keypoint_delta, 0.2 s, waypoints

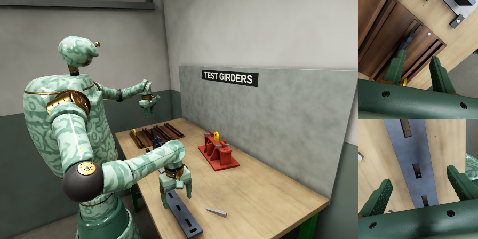R -47 524 580, 0 100 1, -90 0 -44, 90. L -231 383 1219, 0 100 0, -60 0 -80, 40. Base. Camera 1440, -2 32 95, 100 8 0

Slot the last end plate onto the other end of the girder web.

R500500500 L496519518493500508507500495 B500500500
